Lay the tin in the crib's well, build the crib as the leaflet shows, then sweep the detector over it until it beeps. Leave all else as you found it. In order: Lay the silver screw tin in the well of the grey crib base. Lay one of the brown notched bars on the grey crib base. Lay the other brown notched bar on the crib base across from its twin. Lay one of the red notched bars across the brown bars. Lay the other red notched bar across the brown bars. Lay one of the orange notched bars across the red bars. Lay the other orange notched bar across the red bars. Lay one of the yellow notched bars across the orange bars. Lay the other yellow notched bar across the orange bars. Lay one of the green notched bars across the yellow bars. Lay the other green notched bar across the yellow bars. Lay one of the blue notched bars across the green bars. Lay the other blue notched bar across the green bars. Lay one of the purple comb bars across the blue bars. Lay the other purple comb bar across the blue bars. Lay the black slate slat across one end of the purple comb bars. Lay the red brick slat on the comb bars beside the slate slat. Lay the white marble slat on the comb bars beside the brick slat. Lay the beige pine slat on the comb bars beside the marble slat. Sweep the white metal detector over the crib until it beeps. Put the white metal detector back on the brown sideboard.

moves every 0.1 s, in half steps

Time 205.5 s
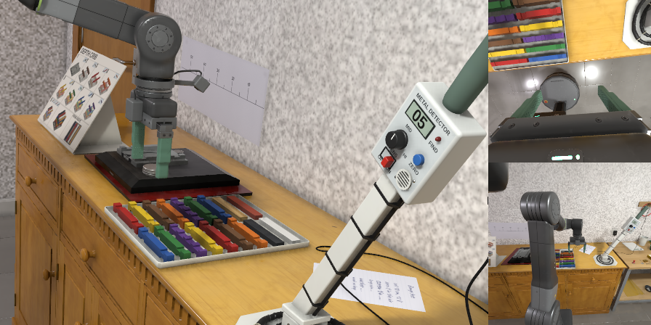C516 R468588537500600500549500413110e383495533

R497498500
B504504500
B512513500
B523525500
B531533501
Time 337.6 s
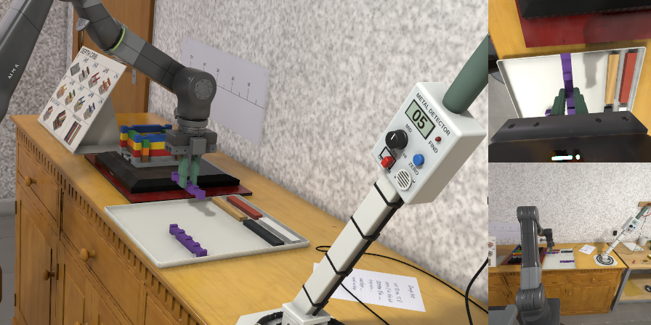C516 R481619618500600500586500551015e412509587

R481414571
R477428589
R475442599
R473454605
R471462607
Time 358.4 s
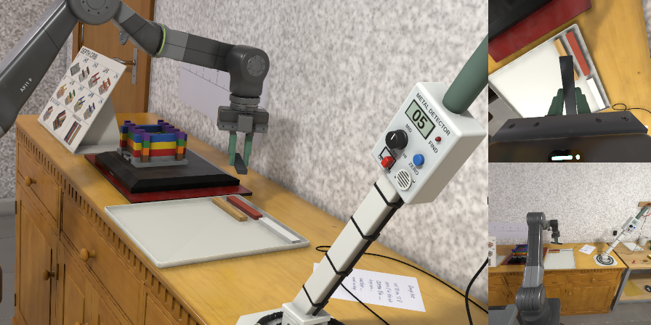C516 R507606621501600500599499511021e424519590

R425466594502544501500
R424472596502544501500
R424474596502542501500
R423478597500542500500
R425482598500542500500
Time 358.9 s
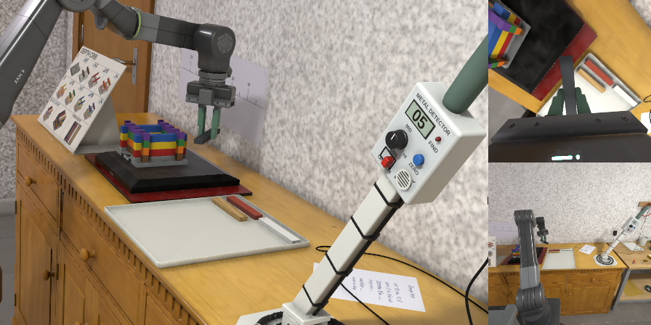C516 R487598647500600500595499470021e412515599

R423486597502544501500
R424488596502544501500
R424490596500542500500
R423496597500542500500
R423498597503544500500
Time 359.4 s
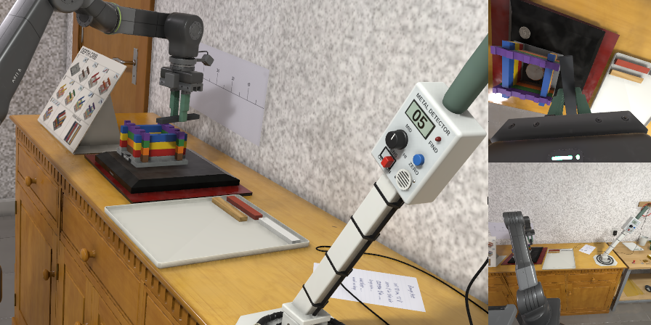C516 R468596672500600499578499438021e403517611

R424500596503544500500
R425506594502540501500
R428514591502530501500
R435522581500520500500
R455524556
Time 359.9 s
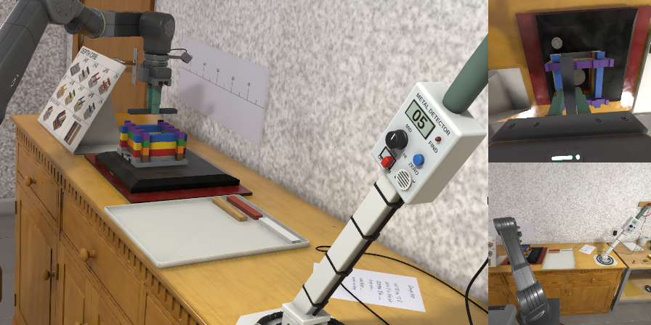C516 R447599701500600499551499414021e395526625

R475524529
R491512508
R497502500
hold
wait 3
R500498493
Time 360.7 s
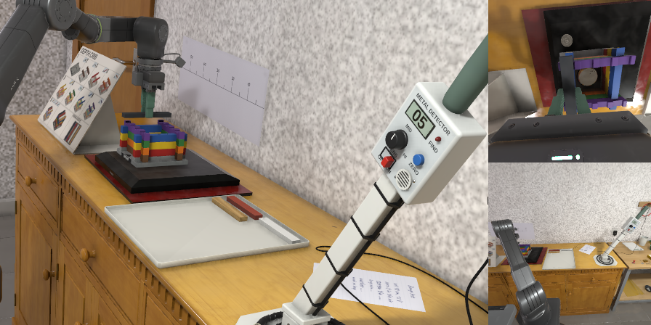C516 R444603705500600499551499414021e394529628

hold
R501496496
hold
hold
R498504496
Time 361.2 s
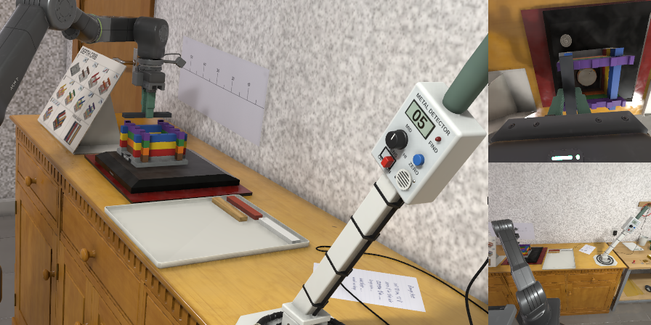C516 R444603705500600499551499414021e394528628

R498510496
R500510497
R500508497
R500508497
R500506497
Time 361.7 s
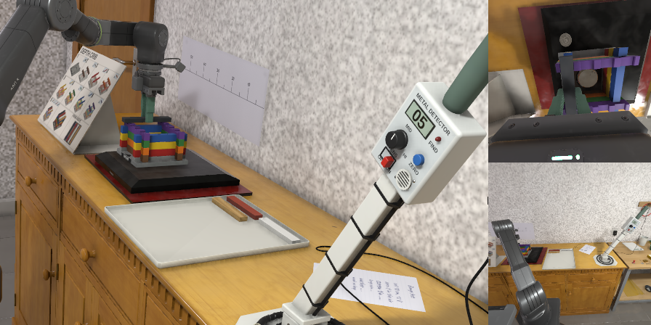C516 R444606704500600499551499414021e394529628

R500504497
R500504497
hold
hold
hold
R498498496502500501510
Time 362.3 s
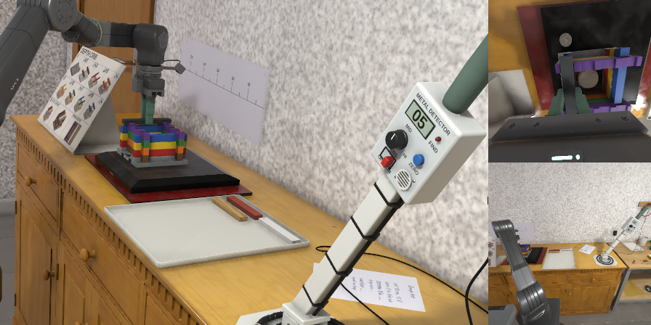C516 R444607705500600500550499414021e394529628

R498498496502500501504
hold
hold
hold
hold
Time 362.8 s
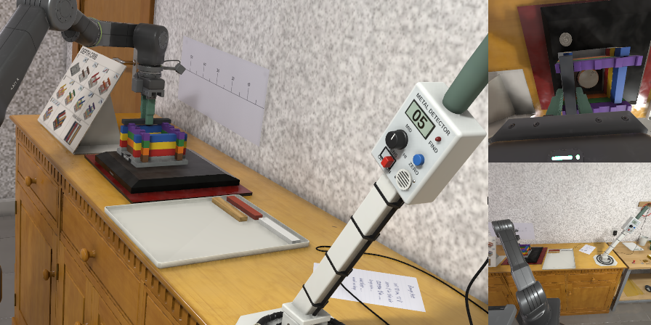C516 R444607704500600500550500414025e395529628

hold
R500472497
R505446494500500500506
R526440469501494498500
R553450445500484500500
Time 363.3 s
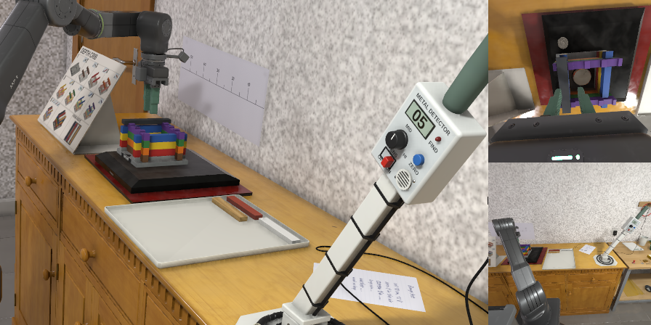C516 R448598700500600500554500416031e395526625

R573466425500470500500
R582484419500456500500
R582494416498450499500
R583500415498448499500
R583504415500448500500
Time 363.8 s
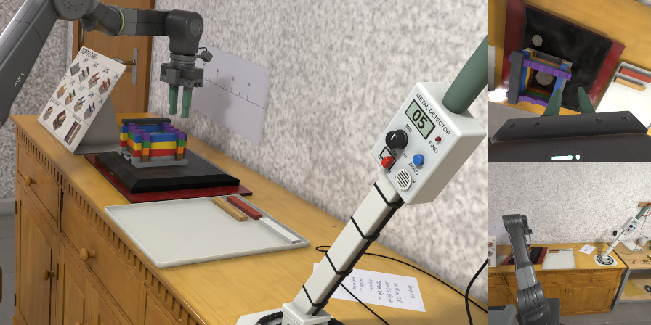C516 R470595679500600500584500446031e404521615

R584508416500448500500
R582512416500448500500
R582518416500448500500
R582524416498448499500
R580530418500448497500
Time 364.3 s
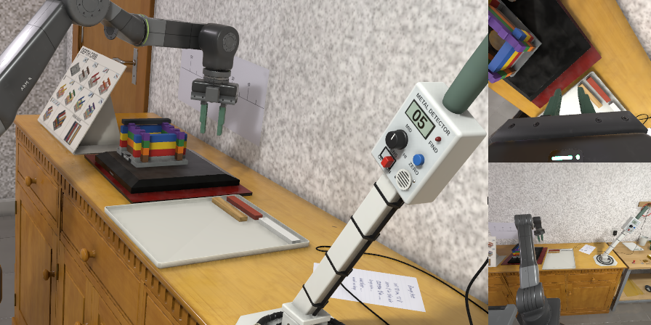C516 R491599658500600500599500487031e416522606

R577536423501448498500
R576544424500448500500
R571558431498448499500
R561572436498450499500
R549582449501456498500
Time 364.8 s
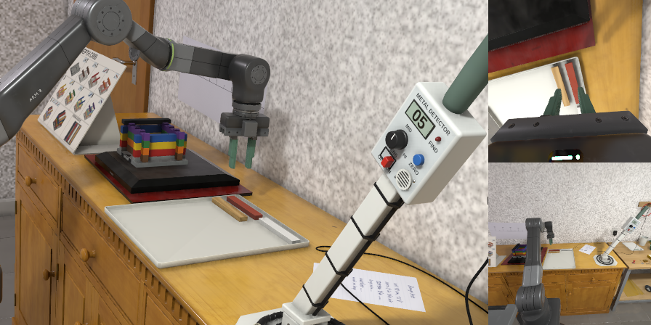C516 R512616637500600500592500539031e430530601

R534584463501464498500
R517568481498480499500
R506544492498494499500
R500520497
hold
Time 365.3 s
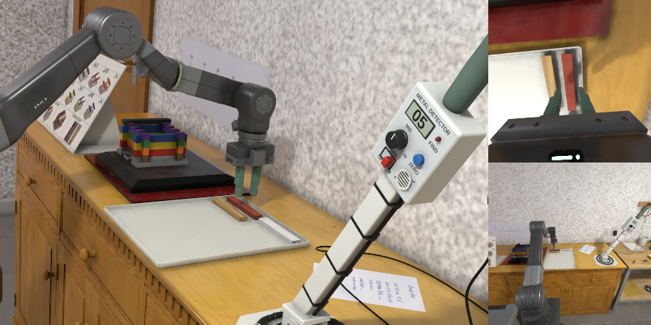C516 R516630634500600500586500551031e436536601

hold
hold
hold
R497498500
R496498502
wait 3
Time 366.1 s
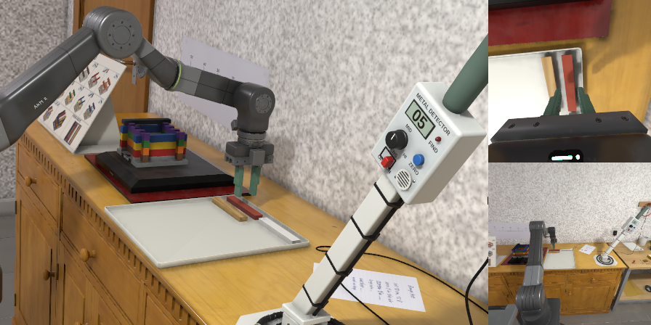C516 R516630634500600500586500550031e436536601

R498510499
R498524499
R498532499
R500534500
R498528499
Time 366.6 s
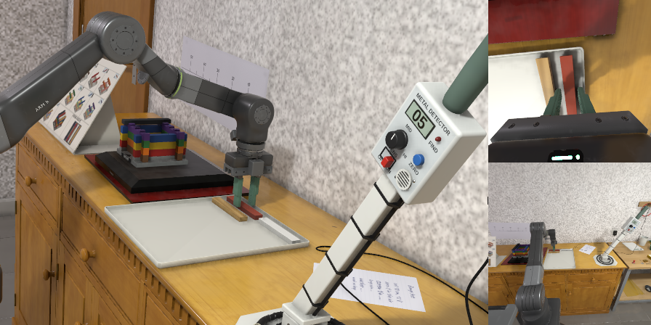C516 R516637634500600500586500550031e438539602

R498518499500500500484
R498506499
hold
hold
hold
hold
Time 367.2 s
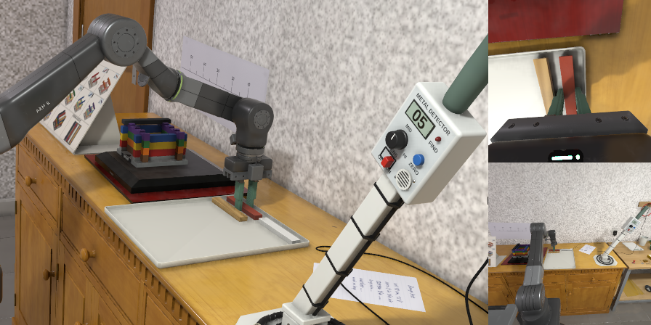C516 R516639634500600500586500550021e438540602

R498498499501500498492
hold
hold
hold
R500476500
R497448500
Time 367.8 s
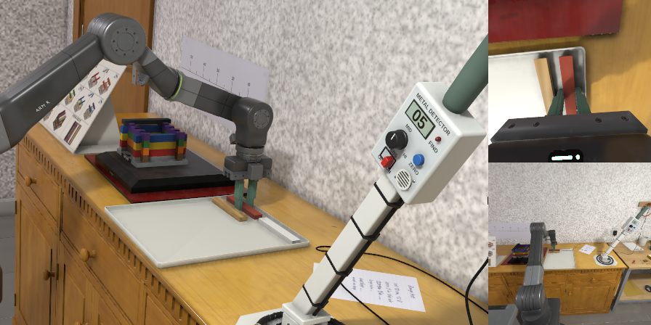C516 R516637634501600500586499550021e438539602

R491416506500508500500
R481400515499518502500
R465400529500534500500
R450414542500546500500
R440428552500552500500
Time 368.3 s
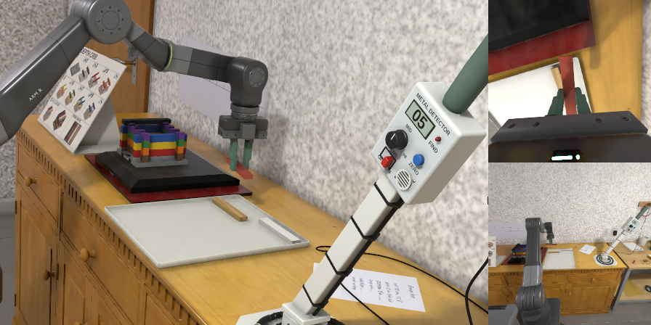C516 R509613640501600500596499528021e428528601

R434440560500552503500
R429450564502552501500
R426458567500552500500
R423464567500552500500
R422470569500552500500
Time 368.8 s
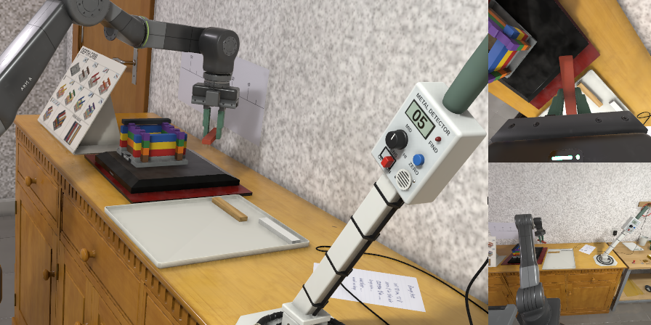C516 R490601658501600500598499479021e415522606

R422476569502552501500
R421480570502552501500
R421484570502554501500
R419490569500554500500
R419496569500552500500
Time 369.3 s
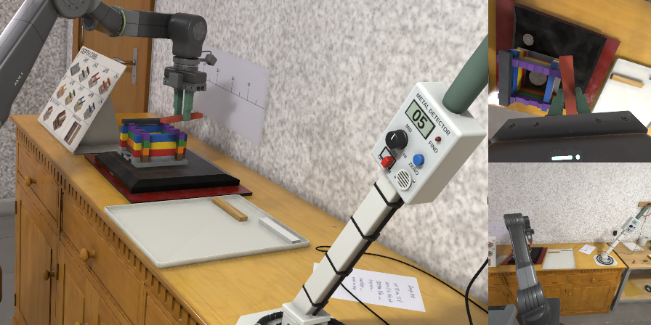C516 R468596678500600500575499434021e404520613

R421504570502550501500
R422514569502540501500
R429522564500528500500
R450526542500514500500
R474526521502504501500
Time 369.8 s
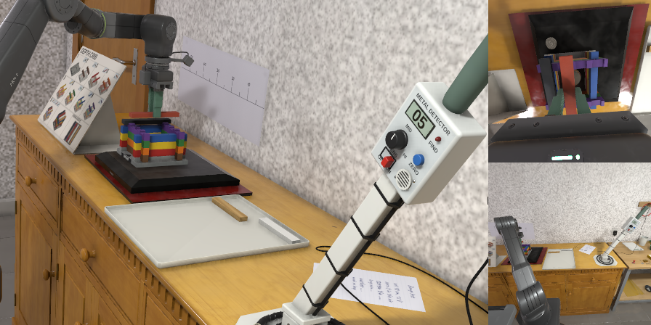C516 R449601696500600499551499414021e396524622

R492514504
hold
hold
hold
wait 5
R501504496
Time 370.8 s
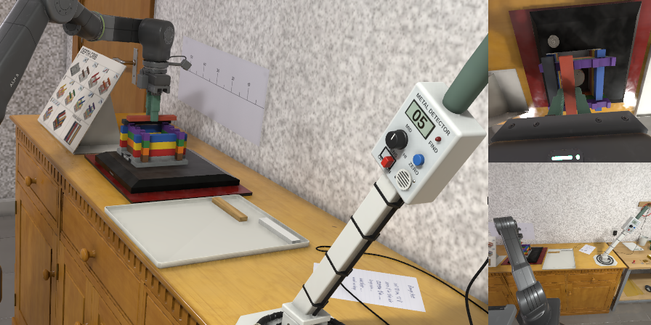C516 R448603697500600500551500414021e396524623

R501510496
R500510497
R498508499
R498508496
R498506496
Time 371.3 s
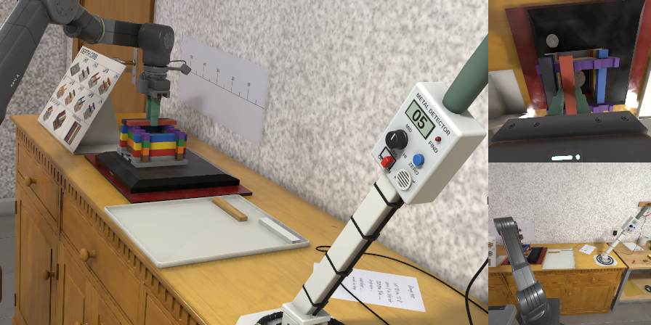C516 R448606697500600500551500414021e396525623

R500504497
R500504497
R500502497
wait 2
R500498497500500500510
R500498497500500500504
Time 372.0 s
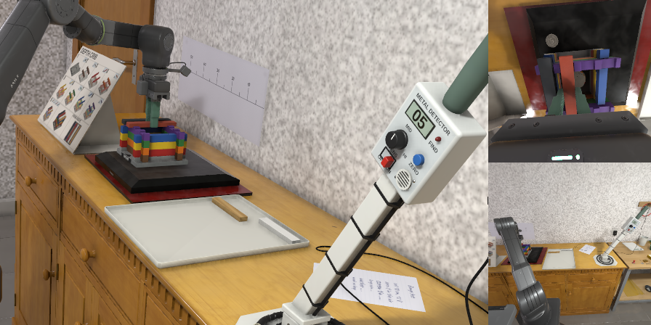C516 R448607697500600500551500414021e396525624

hold
hold
hold
hold
hold
R500472497
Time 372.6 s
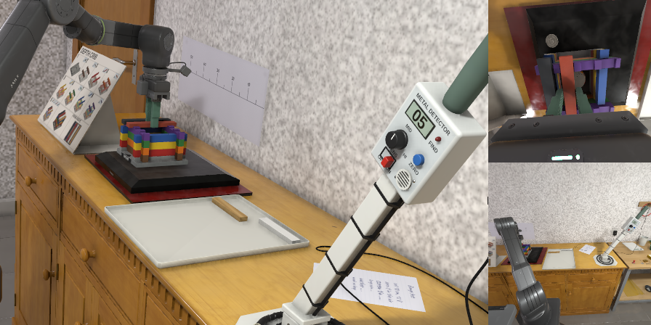C516 R448607697500600500551500414025e396525624

R503446492500500500506
R528440463500496500500
R555452434500488500500
R577468413500472500500
R585482406500460500500
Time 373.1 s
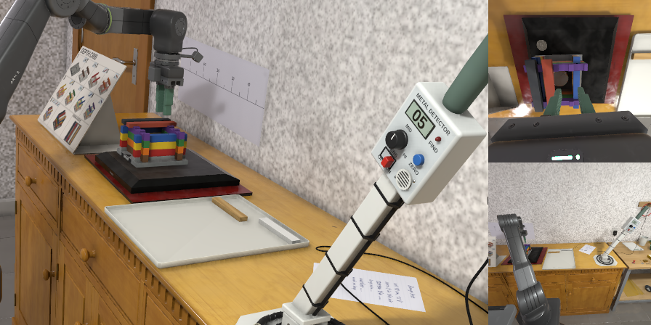C516 R459595685500600500560500420031e400520615

R587492403500456500500
R588496401500454500500
R587502400500454500500
R585504402501454498500
R585506402500454497500
